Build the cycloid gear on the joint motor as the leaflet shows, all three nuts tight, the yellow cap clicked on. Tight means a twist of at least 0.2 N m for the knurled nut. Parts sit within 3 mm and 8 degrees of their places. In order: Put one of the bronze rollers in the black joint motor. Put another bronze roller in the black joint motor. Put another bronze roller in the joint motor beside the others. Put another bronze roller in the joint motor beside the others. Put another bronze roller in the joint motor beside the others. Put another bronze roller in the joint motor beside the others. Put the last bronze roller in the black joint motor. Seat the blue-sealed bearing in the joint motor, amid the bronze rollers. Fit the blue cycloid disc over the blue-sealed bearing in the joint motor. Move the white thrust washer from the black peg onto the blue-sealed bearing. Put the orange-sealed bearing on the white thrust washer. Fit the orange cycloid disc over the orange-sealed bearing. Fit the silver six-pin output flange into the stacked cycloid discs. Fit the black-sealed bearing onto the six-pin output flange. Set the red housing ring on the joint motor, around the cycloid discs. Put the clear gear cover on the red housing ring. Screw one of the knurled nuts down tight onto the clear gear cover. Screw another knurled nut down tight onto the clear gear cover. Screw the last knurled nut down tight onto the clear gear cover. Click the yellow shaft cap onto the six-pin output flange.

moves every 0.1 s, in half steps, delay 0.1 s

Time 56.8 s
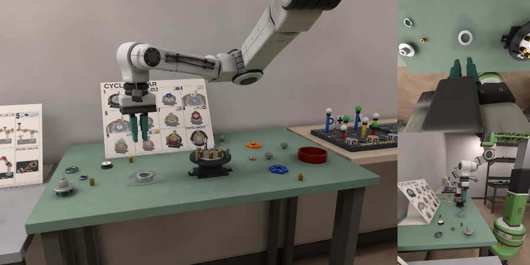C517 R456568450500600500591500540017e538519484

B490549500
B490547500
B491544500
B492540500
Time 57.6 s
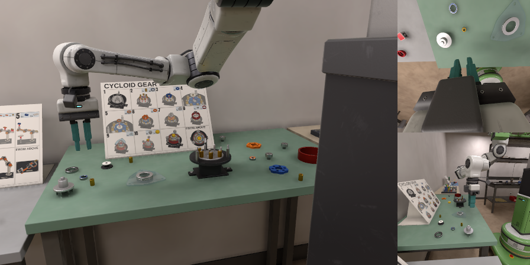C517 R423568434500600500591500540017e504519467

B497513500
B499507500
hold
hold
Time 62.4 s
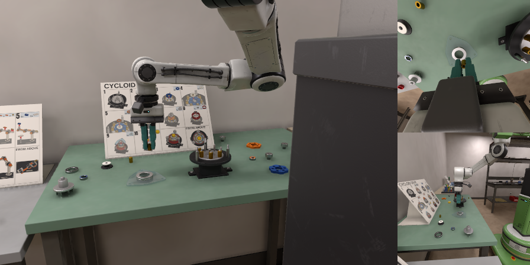C517 R466577464499600500600501507012e549520459

R600480535499512498500
R600480535499512498500
R600480535500512500500
R595480534502510499500e572468457
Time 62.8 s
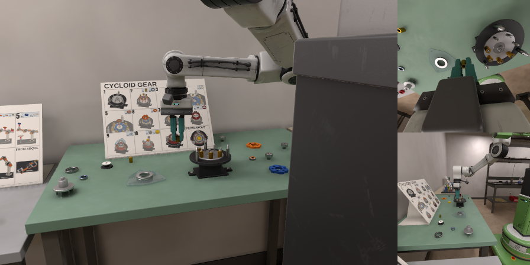C517 R487573471499600499600501498012e568515451

R588486530501510497500e561470461
R569502525499508498500e543484466
R547516517500506500500e528496473
R526526509
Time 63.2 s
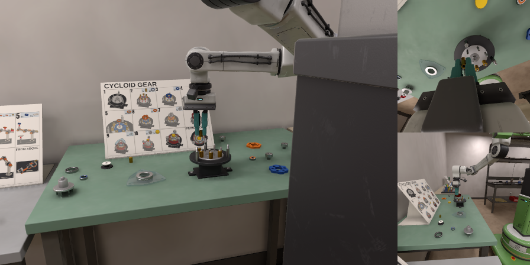C517 R504572477500600500600500492012e581510443

R511530503
R501520502
hold
R500500500
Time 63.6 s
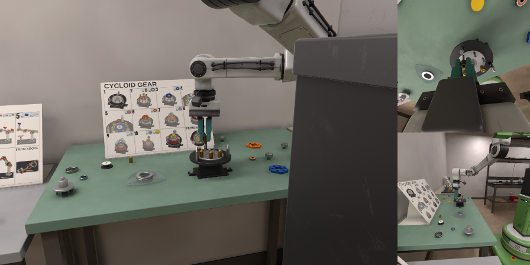C517 R506576478500600500600500491012e583512440

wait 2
R500502500
R497504499
R497508499
R499510498
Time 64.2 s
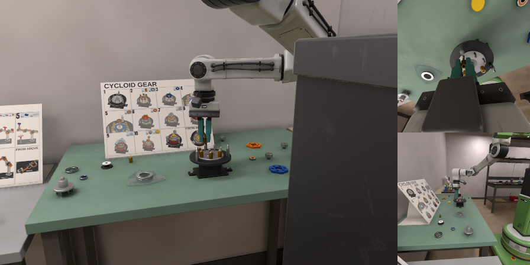C517 R506577478500600500600500491012e583512440

R502510499
R500510500
R500510500
R499510498
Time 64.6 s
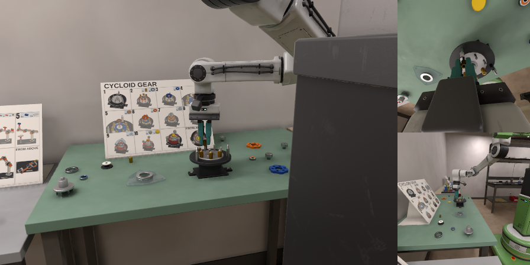C517 R506580478500600500600500491012e582513439

R500510500
R500510500
R500510500
R500510500
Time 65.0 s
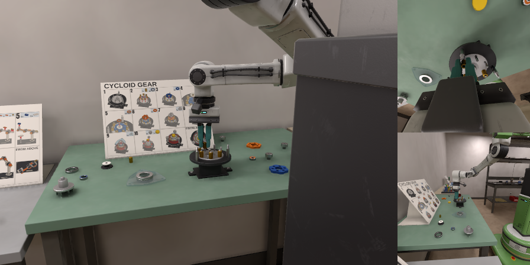C517 R506582478500600500600500491012e582514439

R500510500
R500510500500502500510
R499506498500502500505
R499502498500500500500
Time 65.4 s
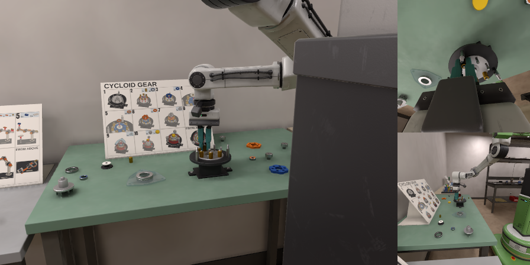C517 R506584478500600500600500491012e581515439

hold
hold
hold
hold
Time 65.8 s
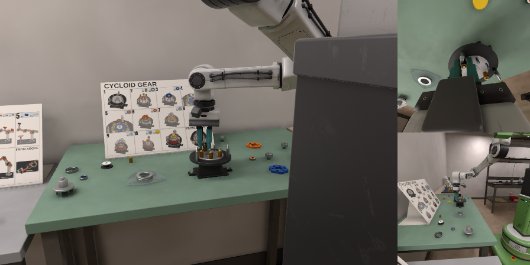C517 R506584478500600500600500491017e581516439

hold
R500476500
R500452500
R503436501e510466513
R495434503500498500515e505464520
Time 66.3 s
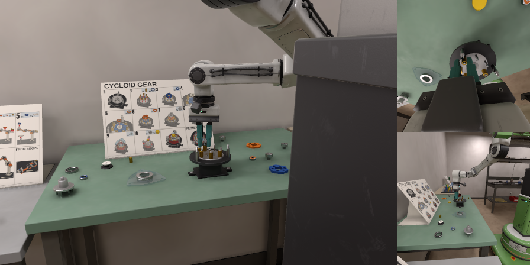C517 R506579478500600500600500491017e582514439

R459460509500494500500e475480542
R420494518500488500500
R400520522500486500500
R398530523500486500500
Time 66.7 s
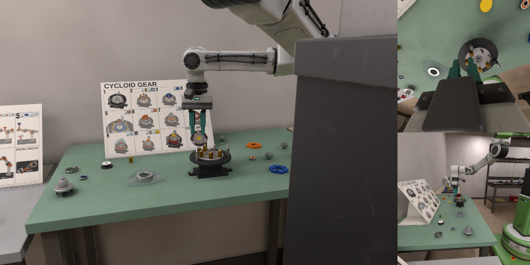C517 R497571480500600500600500495026e577510447

R398534523500484500500
R398536523500484500500e407514551
R399536525501484502500e406510544
R399536525501484502500e403510536
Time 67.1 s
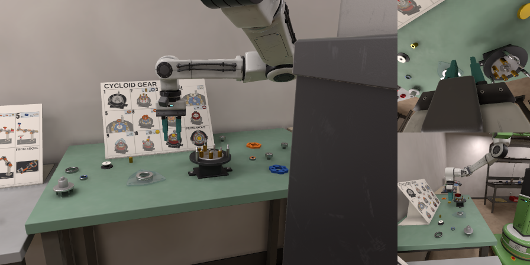C517 R476578485501600499600500506032e558514459

R398536523501484502500e400510531
R398536523501484502500e397508526
R405532524501486502500e401506520
R416528522501488502500e411502514
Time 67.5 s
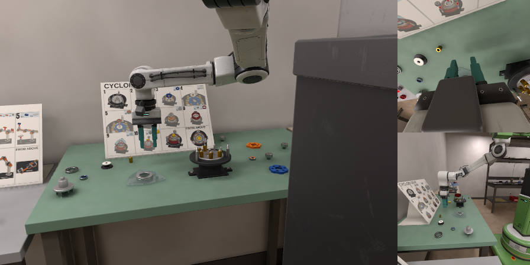C517 R455586490500600499598500518032e536516466

R437522515501490502500
R458514510503494501500
R478506506
hold
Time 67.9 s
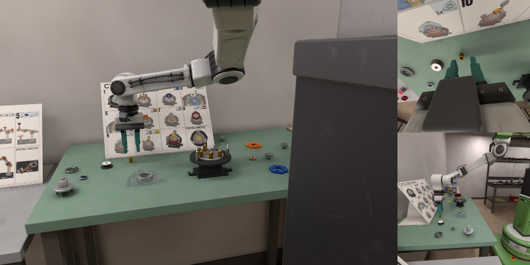C517 R441591493500600500597500525032e521516468

R501500502500500500500
hold
hold
R501516502
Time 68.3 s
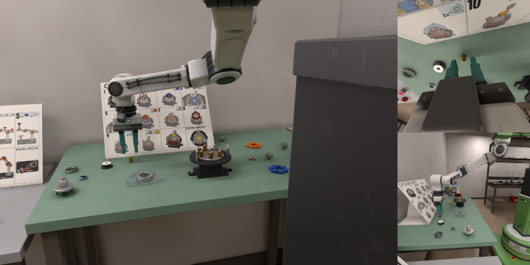C517 R439591493500600500597500525032e520516468

R501534502
R500540500
R500532500
R500518500
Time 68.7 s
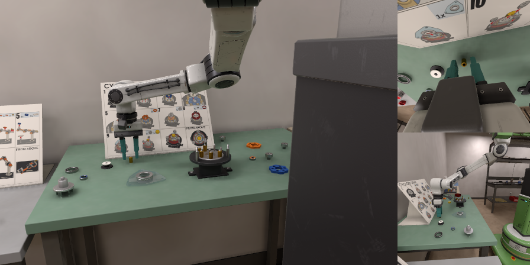C517 R440598494500600500597500525032e519519467

R500506500
hold
R500500500500500500468
hold
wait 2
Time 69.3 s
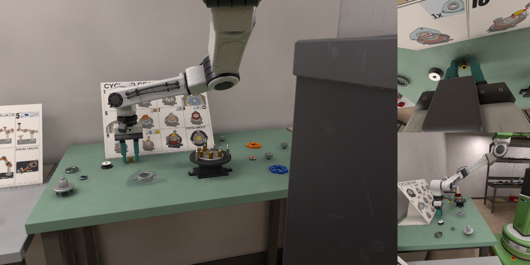C517 R440599494500600500597500525032e518520466

hold
hold
hold
hold
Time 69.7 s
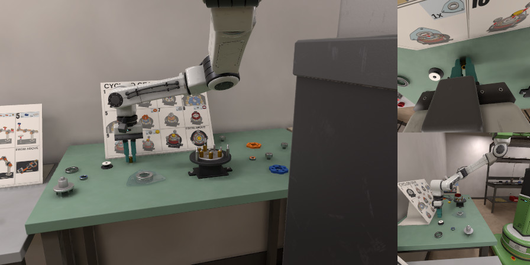C517 R440599494500600500597500525012e518520466

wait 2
R502476499e509484508
R506450499
R527432494
R549428489
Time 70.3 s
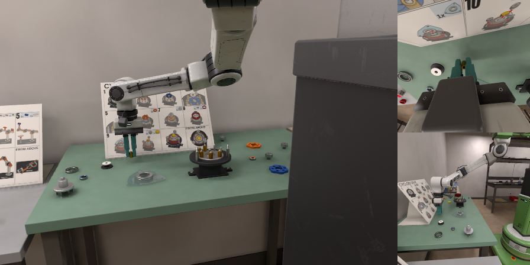C517 R441593494500600500597500525012e520517468

R574440485e585478500
R591458483e596482491
R601472479e602488481
R603476479e602490472
